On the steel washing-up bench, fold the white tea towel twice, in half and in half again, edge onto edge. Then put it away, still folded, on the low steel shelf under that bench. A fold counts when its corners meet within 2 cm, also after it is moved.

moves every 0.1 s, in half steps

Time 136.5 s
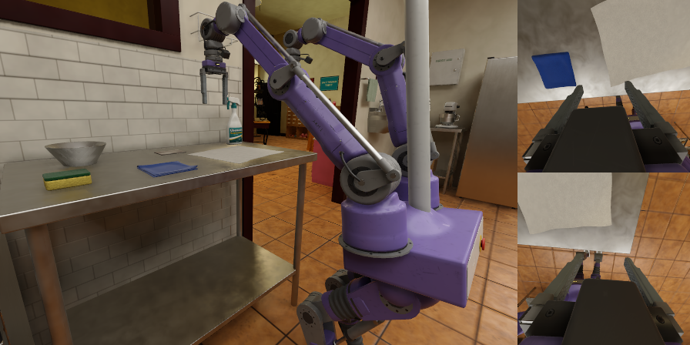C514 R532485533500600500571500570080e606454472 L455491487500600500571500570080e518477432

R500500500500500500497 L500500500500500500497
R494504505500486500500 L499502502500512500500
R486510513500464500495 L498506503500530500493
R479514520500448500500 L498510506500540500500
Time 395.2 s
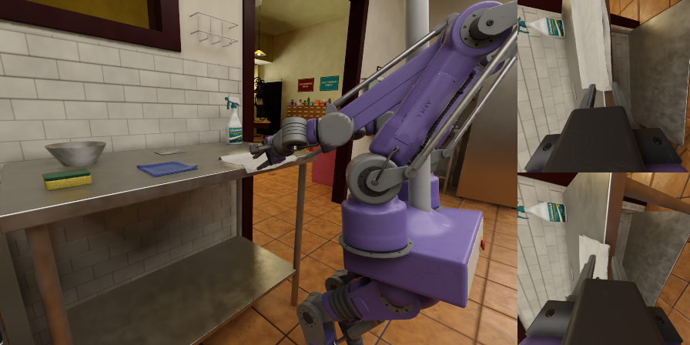C514 R542540501439550562535587465030e667457452 L496541455461548578535587464030e604458384

hold
R499504502503500502503 L499504502499486502505
R498506503505500506506 L495508504497474505511
R497506505505500506500 L497510505495470507500
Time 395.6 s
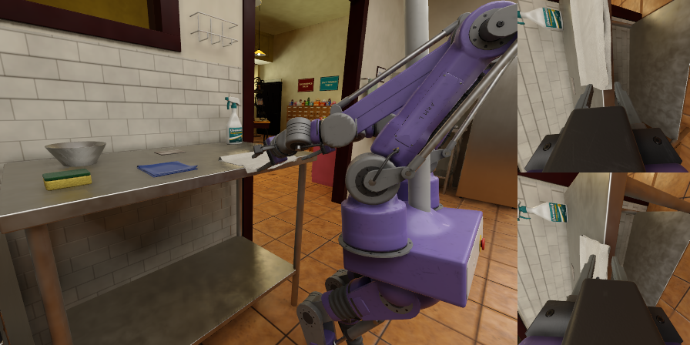C514 R542541502438547563533588466031e664456453 L495542455453549574537587467041e606460377

R495508507505500503500 L494510505495472507500
R495508507505500503503 L494510505497476505505
R495508507 L495508507499480504500
R498508506502500504500 L497506508499484504500
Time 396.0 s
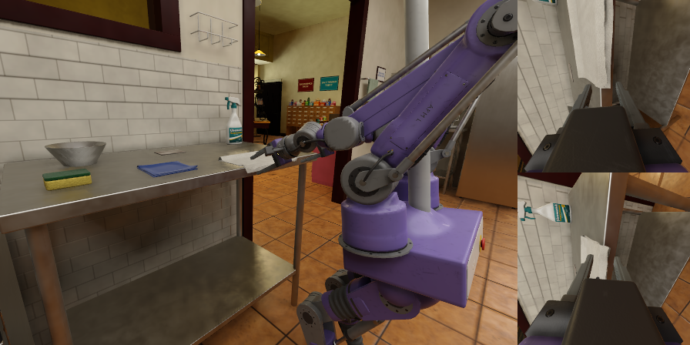C514 R541543503437543564531590469039e658453453 L494544456438548563539587472046e600460363

R498506506502500504500 L497508508498486503500
R495506507503500502503 L495510507498484503505
R493508510503500502500 L493510510498480503500
R492510512503500502500 L492512512497478505500
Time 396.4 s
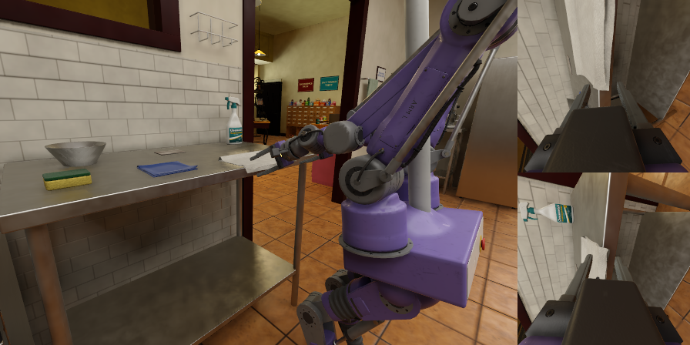C514 R540544505436540565528592471042e650451454 L494546459430547554540588475051e586456361

R491512513504500505504 L488512514498476506503
R487516518504500505500 L486516520498474506500
R484516523505500503500 L486516524498476506500
R480508522 L482510522
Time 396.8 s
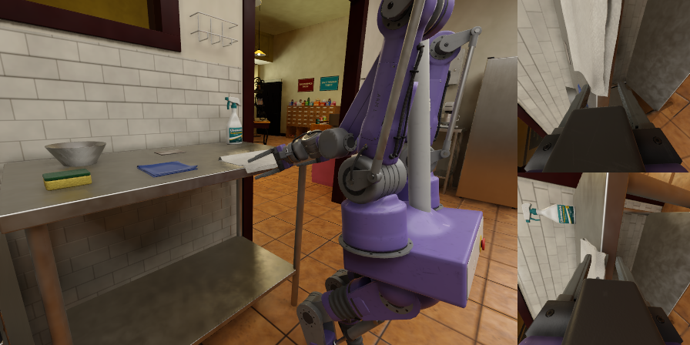C514 R537547509434536566525593475046e634449457 L491549463420544540540590481054e566449378

R483500517 L484504516
R493494507 L491498506
R499492502 L496492502
R500490500 L499490502
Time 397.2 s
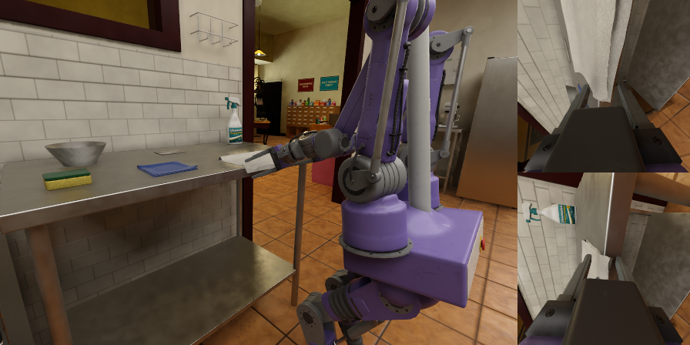C514 R535546511434536566525593475046e633449457 L489549465419544539540590481054e565449381

R500488500 L500488500
R502488497 L505484496
R503488495 L507482493
R505486496 L507482493
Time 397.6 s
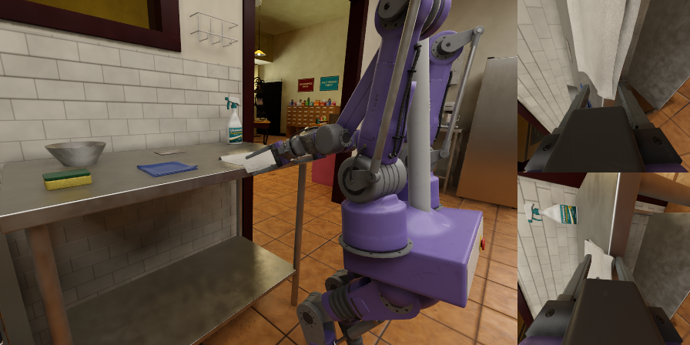C514 R535544510434536566525593475046e639449455 L489545464419544539540590481054e568450375

R505486496500500500496 L503482495500500500494
R503490495 L504482498
R502494497500500500490 L503484499500500500488
R501496498 L498486503
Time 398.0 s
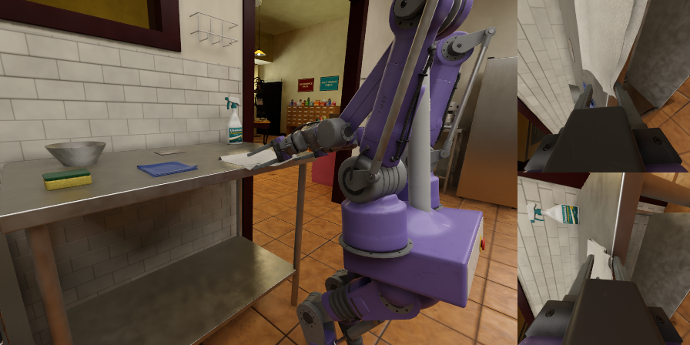C514 R536542510434536566525593475036e645450454 L490541464419544539540590481042e571451367

R500498500500500500492 L494490505500500500492
R499502502 L494492508
R499504502500500500488 L493496510500500500494
R500508500
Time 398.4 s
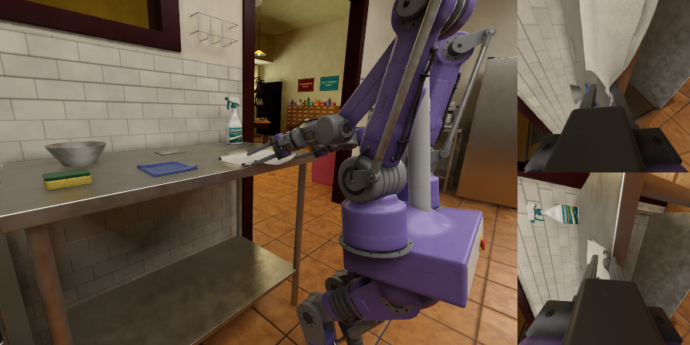C514 R536542510434536566525593475016e644450454 L489540465419545539540590481028e571451368

R501512498500500500492 L498502503502500501494
R504512498 L502504501
R502508497500500500495 L503506499500500500496
R502506497
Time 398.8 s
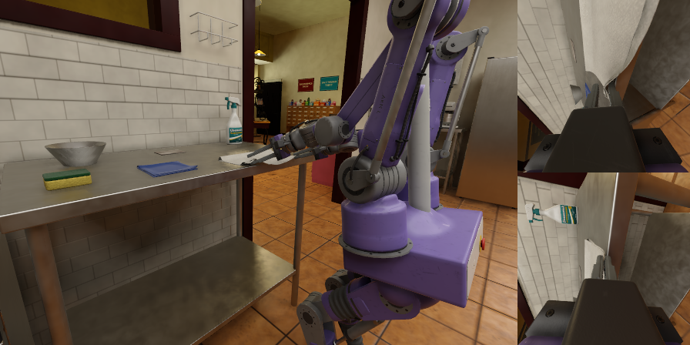C514 R537544509434536566525593475002e640449455 L489540466419544539540590481018e570451369

R501504498 L500504500
hold
hold
hold
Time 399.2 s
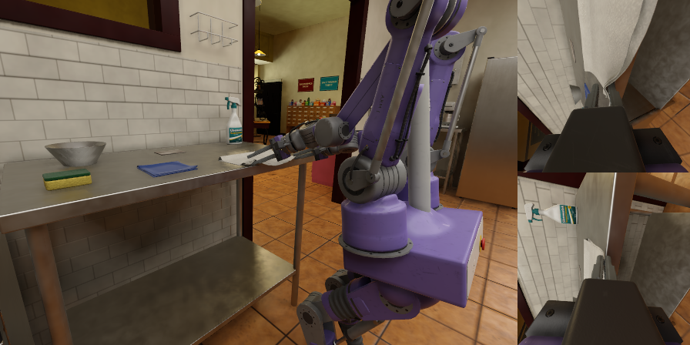C514 R537545509434536566525593475002e640449455 L489541466419544539540590481018e570451370

L506500495
L512502489500500500505
L513502485
L513502485500500500509
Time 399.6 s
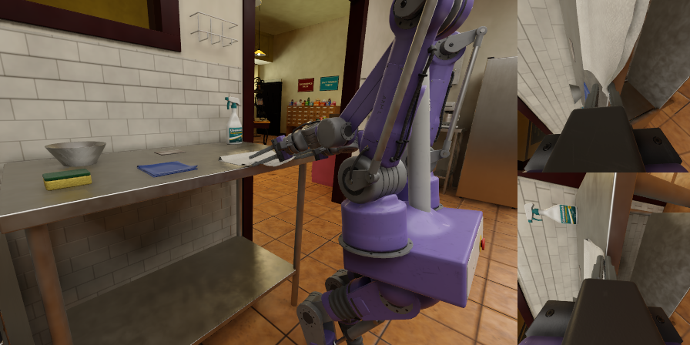C514 R537544509434536566525593475002e640449455 L491541464419544539540590481020e571451367

L516504484
L517502483
L518494481501508498500
L516484480502516497503
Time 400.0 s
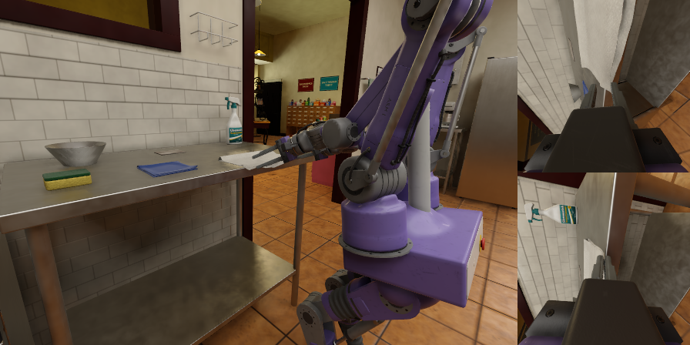C514 R537545509434536566525593475002e640449455 L495541460420545541540590481027e574455358

L513480482501520496500
L508478488501522496500
L503482495504516498500
L501490498
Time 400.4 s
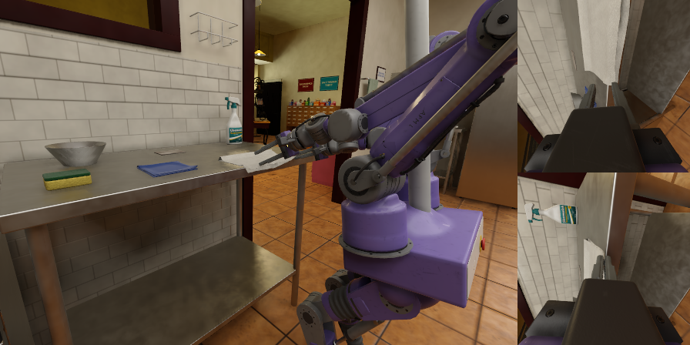C514 R537544509434536566525593475002e640449455 L497537457428546552540589476030e592465346

R500500500
L500500500500502500500
L500500500
hold
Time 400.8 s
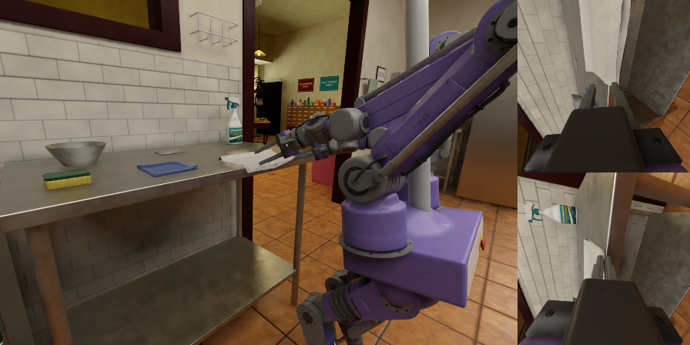C514 R537544509434536566525593475002e640449455 L497536457429546553539589476030e593466345

hold
L496506502499496484495
L497510505496492468489
L496510509496492461500
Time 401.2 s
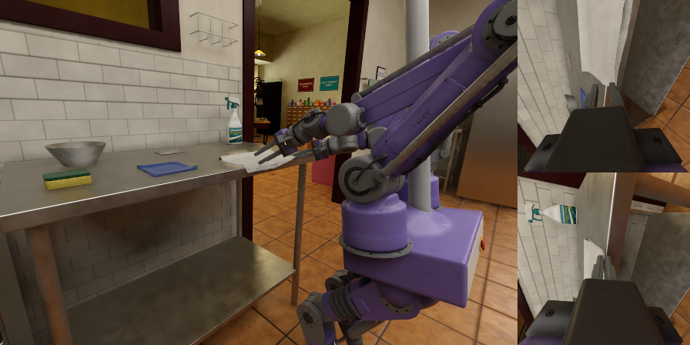C514 R537544509434536566525593475002e640449455 L496538458433555550550583476019e594464348

L496512509497494462492
L495514511497494462500
L495516514496492463489
L491522516497494469500
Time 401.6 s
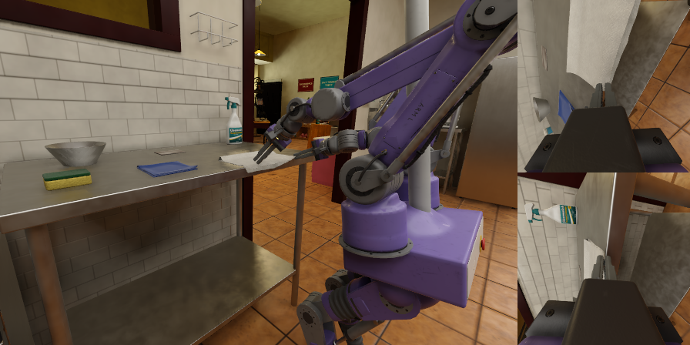C514 R537544509434536566525593475002e640449455 L495541460449573546573565478000e592458360

L486528517497496476500
L484528513497498486500
L484524509499498494500
L488516496
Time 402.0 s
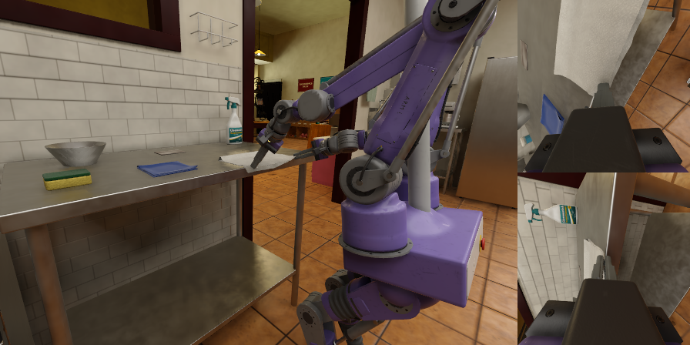C514 R537544509434536566525593475002e640449455 L492546463457579544580555479000e585453371

L490508486
L491504484
L491504484
L491504484
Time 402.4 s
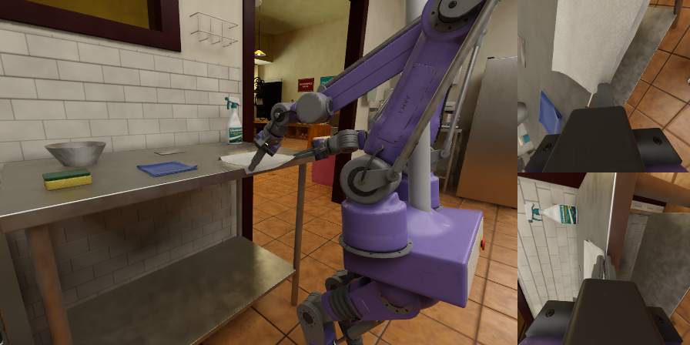C514 R537544509434536566525593475002e640449455 L490548460457579544580555479000e587453373

L491504484
L491504484
L490504483
L490504483
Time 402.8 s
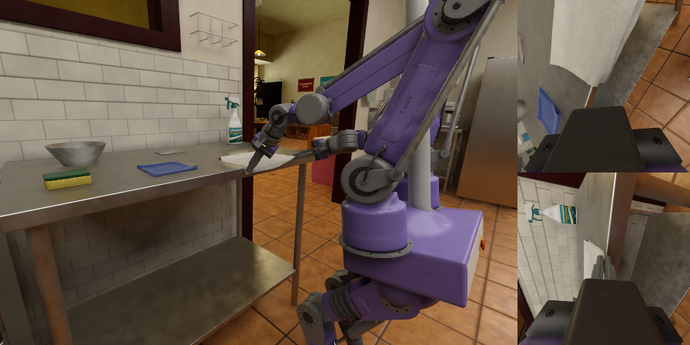C514 R537544509434536566525593475002e640449455 L488549456457579544580556479000e588453375

L491502484
L499488480
L508474479499502502500
L515464496494512508500
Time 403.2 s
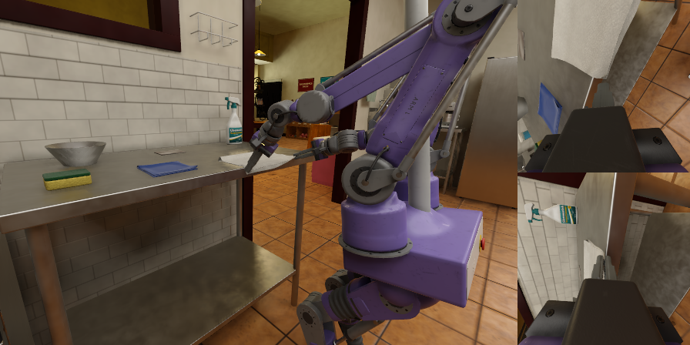C514 R537544509434536566525593475002e640449455 L488546452457579544580556478000e594454374

L517458517489522512500
L517462529486524513500
L515472527488522511500
L511482520492516509500
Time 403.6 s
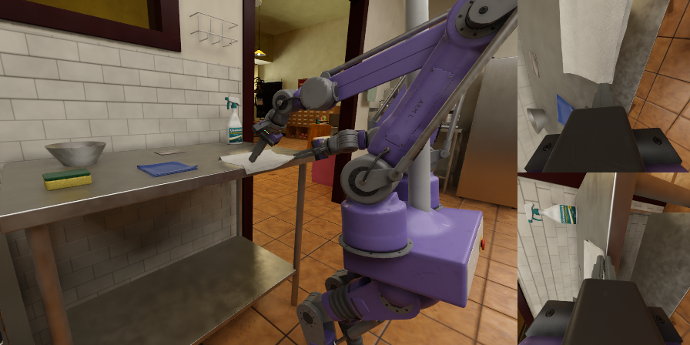C514 R537544509434536566525593475002e640449455 L491538457457579544570560460000e595456368

L505492511497508505500
L502498504
hold
hold
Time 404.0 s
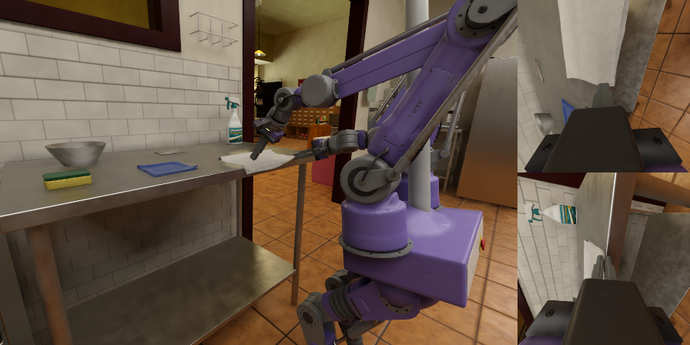C514 R537544509434536566525593475002e640449455 L492537458457579544567560457000e594456366

L495486521500482490510
L492472543499462480508
L493470559497452476500
L499474565497450473504
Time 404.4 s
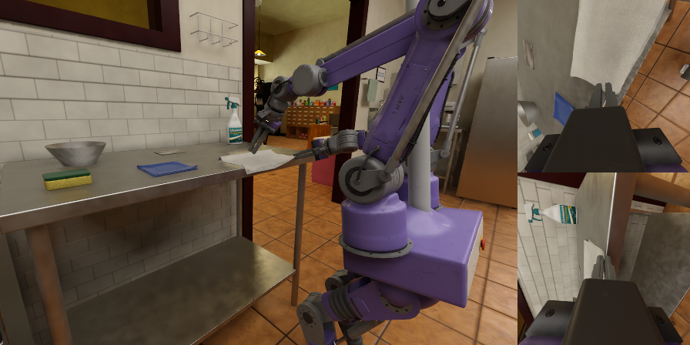C514 R537544509434536566525593475002e640449455 L491532468459586531584549477006e582452369

L504482571498448472500
L509492575498448472508
L518498583498448472500
L524498588498448472504
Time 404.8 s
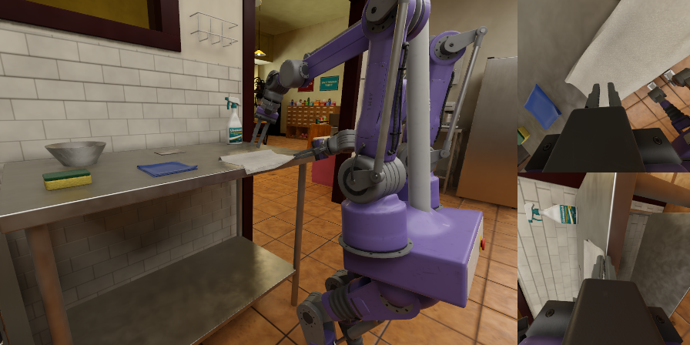C514 R537544509434536566525593475002e640449455 L494530485469594514595529513019e564448385

L532500595498448472500
L535500600498448472505
L540500603499450473500
L543502603498452474500
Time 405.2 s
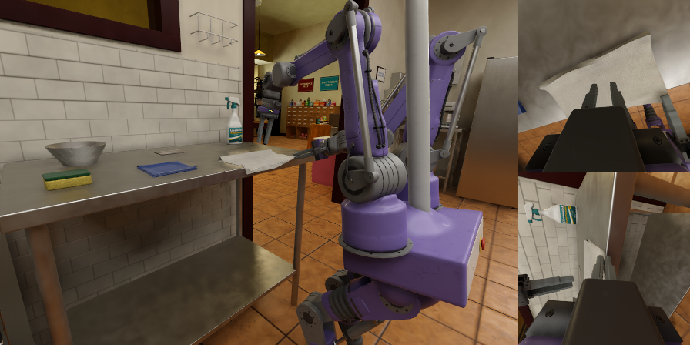C514 R537544509434536566525593475002e640449455 L501530504483599504589513544024e552451407

L540508596499458477500
L537516587499466480500
L534530574499472484500
L529540559501480488500
